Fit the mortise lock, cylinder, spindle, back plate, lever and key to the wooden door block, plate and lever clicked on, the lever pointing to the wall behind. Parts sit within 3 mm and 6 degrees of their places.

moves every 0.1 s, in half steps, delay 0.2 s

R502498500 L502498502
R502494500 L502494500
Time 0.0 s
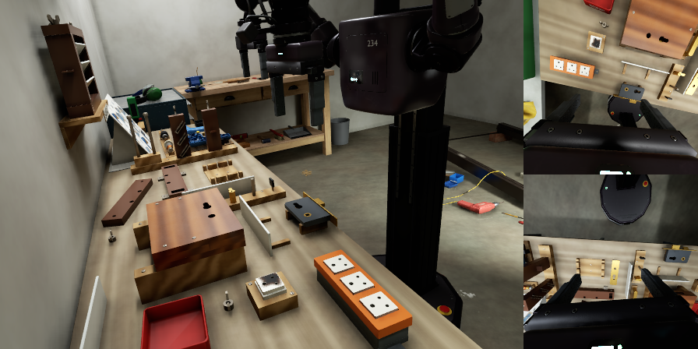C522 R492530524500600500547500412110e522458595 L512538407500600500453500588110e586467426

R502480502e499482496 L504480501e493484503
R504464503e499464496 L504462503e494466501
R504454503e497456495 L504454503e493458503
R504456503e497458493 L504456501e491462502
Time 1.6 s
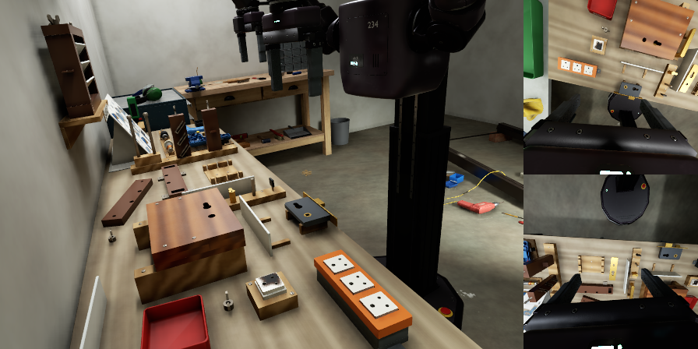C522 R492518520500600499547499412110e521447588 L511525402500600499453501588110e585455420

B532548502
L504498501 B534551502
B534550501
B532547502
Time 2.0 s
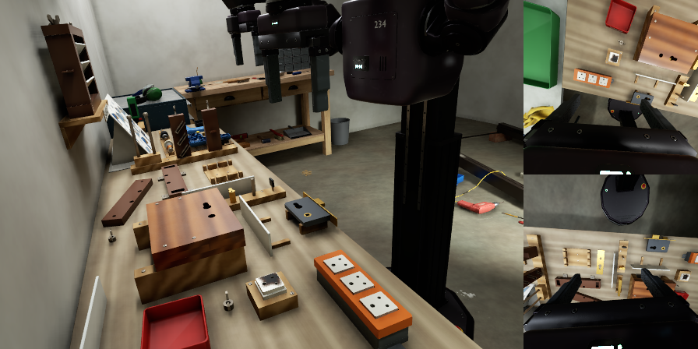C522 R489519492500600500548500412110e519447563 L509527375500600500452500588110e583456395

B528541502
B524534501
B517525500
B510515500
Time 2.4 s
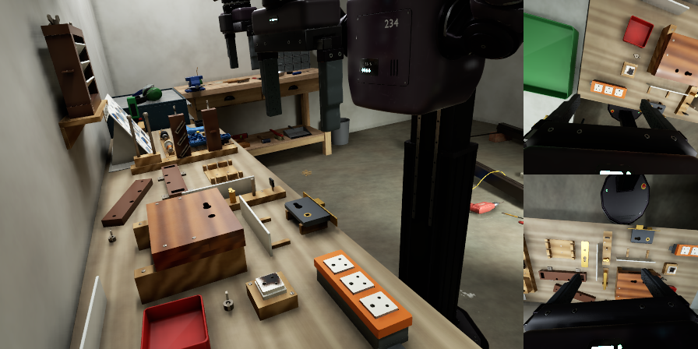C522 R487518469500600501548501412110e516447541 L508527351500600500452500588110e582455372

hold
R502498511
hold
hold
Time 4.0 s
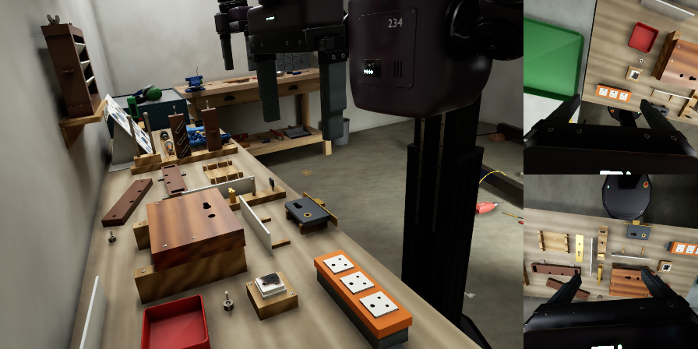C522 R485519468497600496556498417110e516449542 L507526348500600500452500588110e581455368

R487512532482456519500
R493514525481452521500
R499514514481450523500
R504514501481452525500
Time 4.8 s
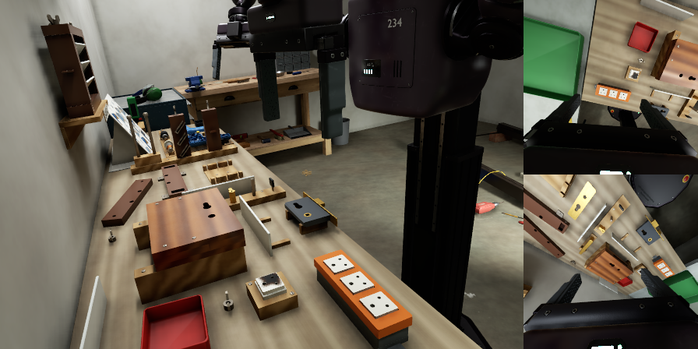C522 R482524474480591463595508469110e520473571 L507526348500600500452500588110e581455368

R505500495497492504500
hold
hold
hold
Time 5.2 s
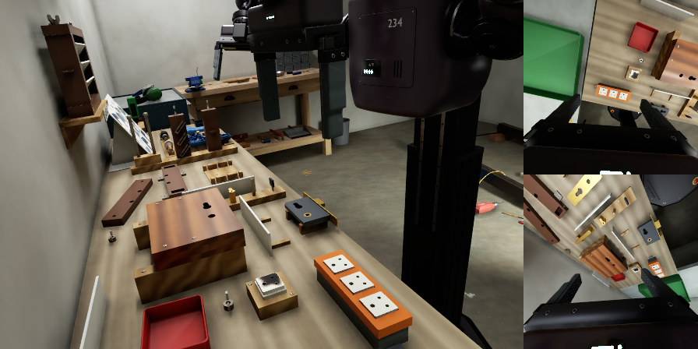C522 R483525472480589458596511476110e519476572 L507526348500600500452500588110e581455368

hold
hold
R506498501
hold
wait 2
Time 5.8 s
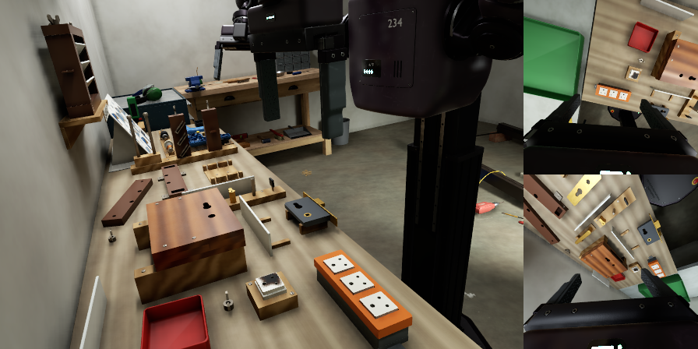C522 R484525473480589458596511476110e519476573 L507526348500600500452500588110e581455368

hold
R502498500
R500498502498502500500
R497498505494504499500
R496498509493506496500e504514509
R494498511493506494500e506512509
R492498509491506494500e504518509
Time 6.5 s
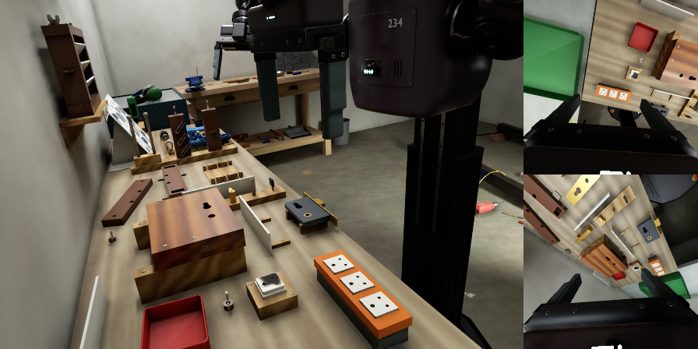C522 R483525474480587456596508473110e520479574 L507526348500600500452500588110e581455368

R492502509489506494500e502528511
R493502507487506491500e500532512
R493504505486506491500e498540512
R494506501484504489500e496542509
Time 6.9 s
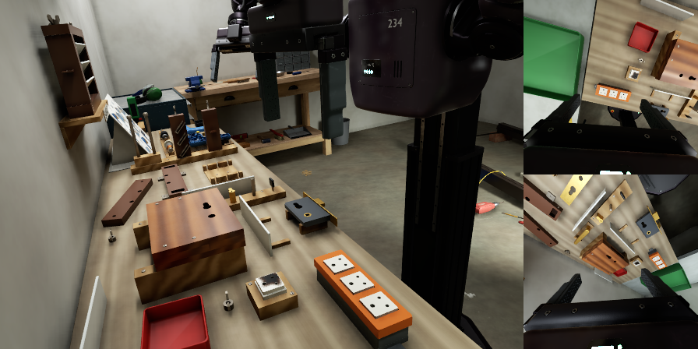C522 R480525475483585450595501468110e520486577 L507526348500600500452500588110e581455368

R495508495484502489500
R500510488484500489500e485550501
R504512480482498486500e484548497
R510514473482494486500e475546491
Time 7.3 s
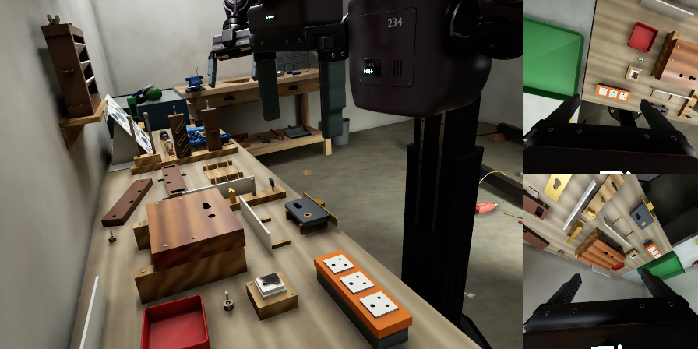C522 R479527474489579440594488467110e518498578 L507526348500600500452500588110e581455368

R515514464484490487500e468552485
R523516456487488485500e458554475
R529516449488484487500e452550466
R534514442492480490500e450542457
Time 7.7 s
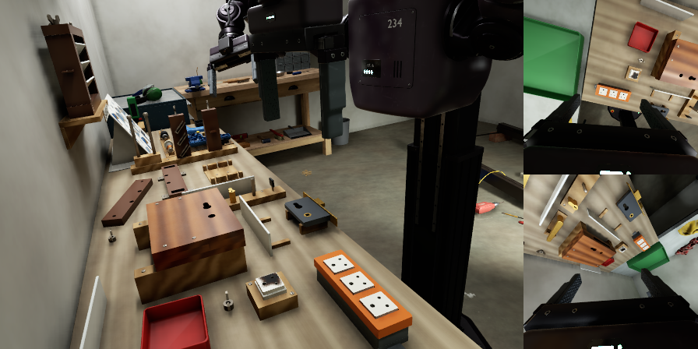C522 R481530466502572431593474476110e512509575 L507526348500600500452500588110e581455368

R540514437494476491500e443534448
R547514432497474493500e443524441
R552514433501474496500e442514435
R556516436504472499500e443498431
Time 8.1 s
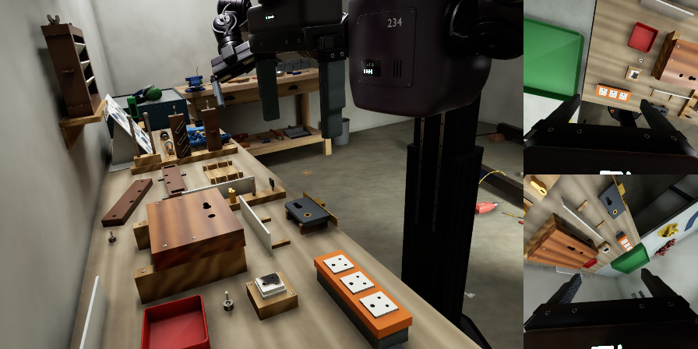C522 R489534452520568429594466494110e500516565 L507526348500600500452500588110e581455368

R559520443510470502500e447488428
R557522450513472505500e452476427
R554526458514472509500e458466428
R548530467518474512500e462458427
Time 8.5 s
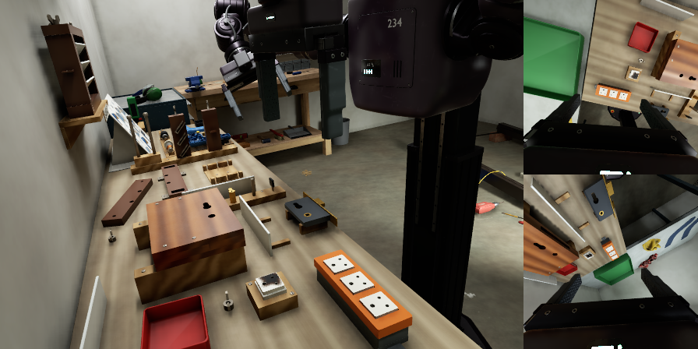C522 R501538439534573440593467512110e489514550 L507526348500600500452500588110e581455368

R539534477522476515500e468452428
R529534486523478517500e475446432
R520534494523482519500e486438438
R510536502522484521500e493440443
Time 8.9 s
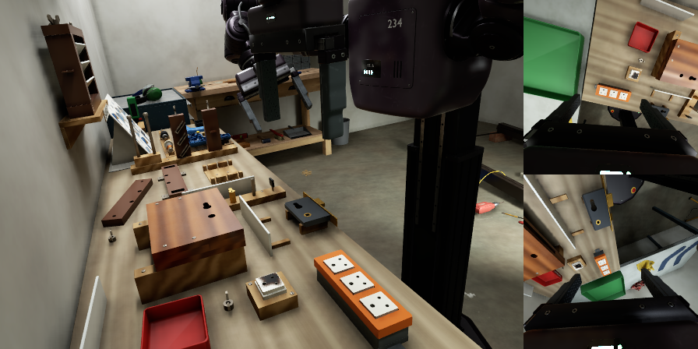C522 R509546433535584459593474526110e483503534 L507526348500600500452500588110e581455368

R500534508522486523500e499442447
R491530514522490523500e506438450
R484524517522492521500e507444455
R478520518520494520500e510448459
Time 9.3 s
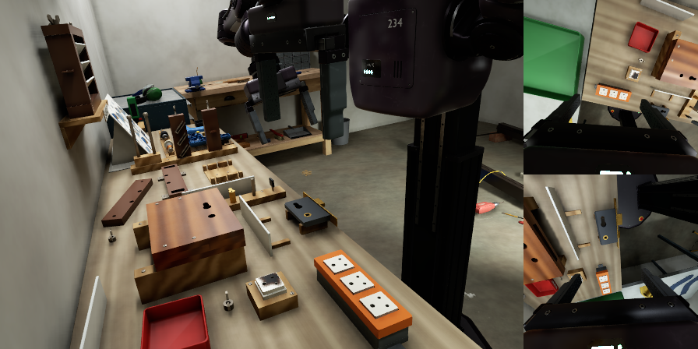C522 R509553434523595478593484532110e482489523 L508526348500600500452500588110e581455368

R474516519518496520500e513452466
R473510521516496520500e514458470
R476506520513498517500e513466474
R478504518511500515500e512470480
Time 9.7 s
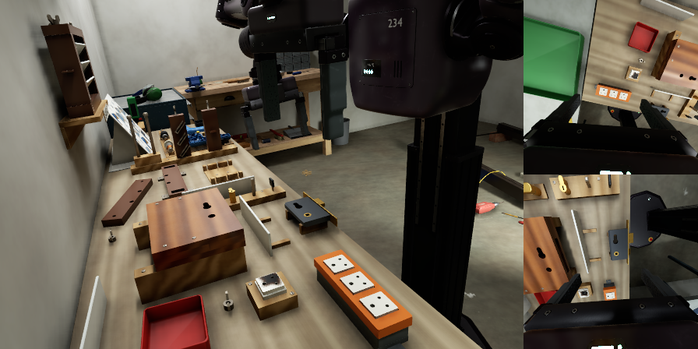C522 R503557438509599492594494534110e485479516 L508526348500600500452500588110e581455368

R481502514510500510500e512474482
R485500511507500507500e509484487
R493500507503500505500e504492493
hold
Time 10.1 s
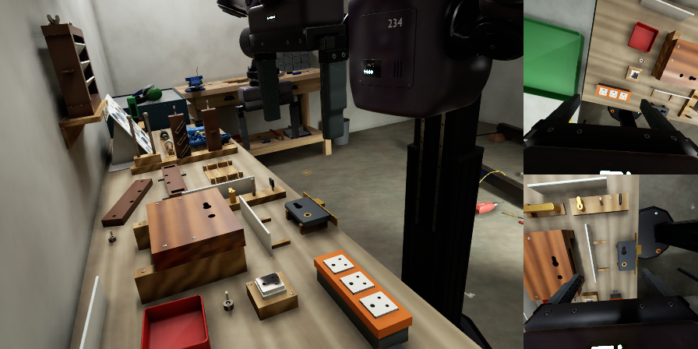C522 R499558441501600499594499534110e488473513 L508526348500600500452500588110e581455368

hold
hold
R504500503500496500460
R504502503500490500460e505490497
R507506504500480500460
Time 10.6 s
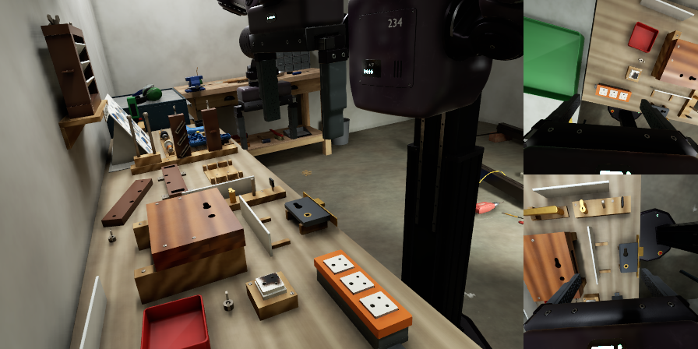C522 R498558441500600500594500534110e488473513 L508526348500600500452500588110e581455368

R513510505500472500500
R519518508500468500460
R521522508500466500461
R525526509500464500500
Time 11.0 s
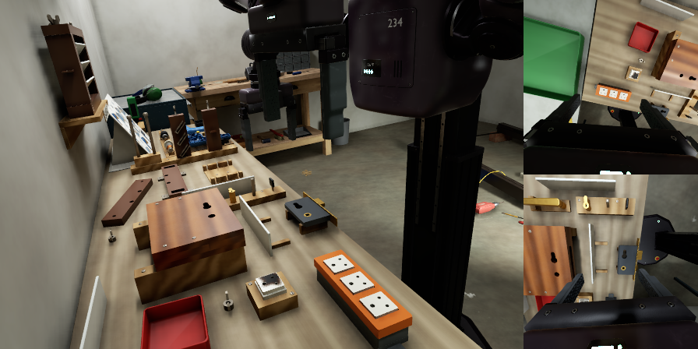C522 R500560442500600500587500550086e488472512 L508526348500600500452500588110e581455368

R525528509498464500500
R527530510498464500500e500504492
R529532510500464500500
R529532510500464500500
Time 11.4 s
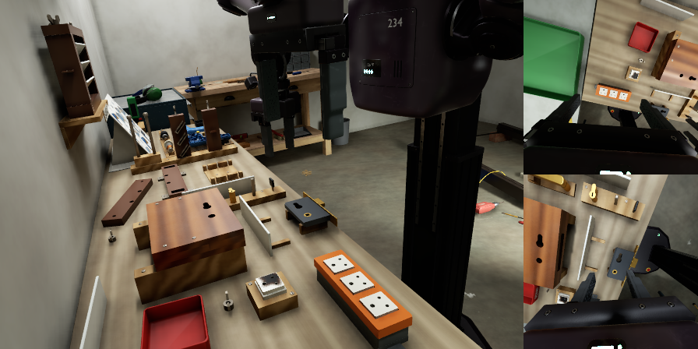C522 R505566443500600500570500571054e488473511 L508526348500600500452500588110e581455368

R529532510500464500500
R527532510500464500500
R527534510500464500500
R529534510498464500500
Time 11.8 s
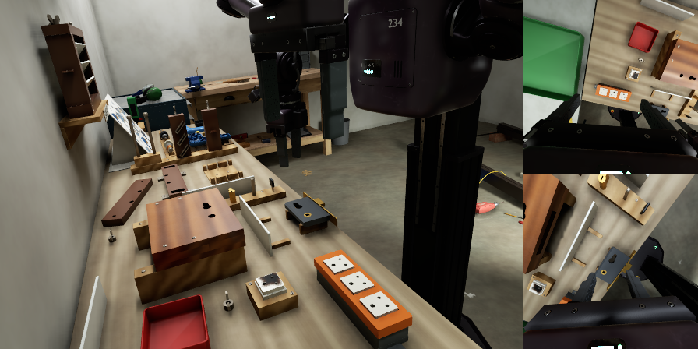C522 R511574445500600500548500588054e487475508 L508526348500600500452500588110e581455368

R529534510498464500500
R529534510500464500500
R528534512500464500500e501510474
R527536510500464500500
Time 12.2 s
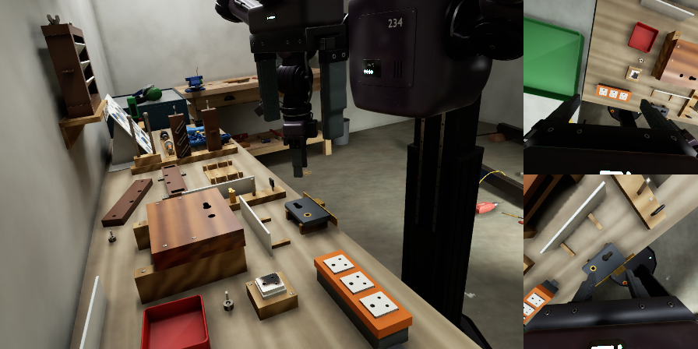C522 R517582447500600500522500598054e486478504 L508526348500600500452500588110e581455368

R525534509500464500500
R525534509500464500500
R523534509498464500500
R519532508498466500500
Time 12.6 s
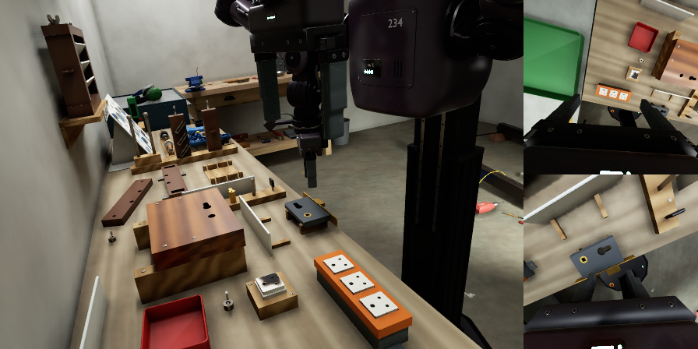C522 R522590449500600500493500600054e486481498 L508526348500600500452500588110e581455368

R515526505500470500500
R507518504500480502500
R504510503500488502500
R504506503500494500500
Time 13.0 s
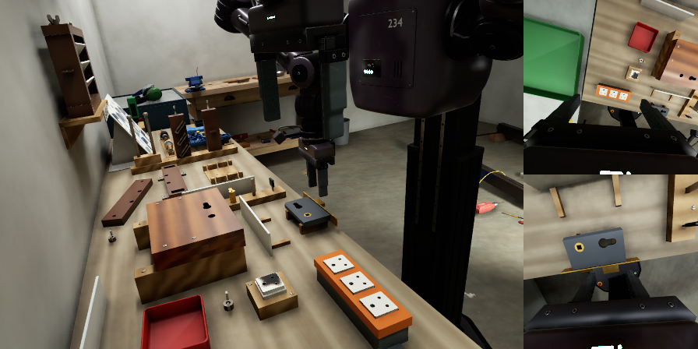C522 R526596450500600500470500595054e486484494 L508526348500600500452500588110e581455368

hold
hold
hold
hold
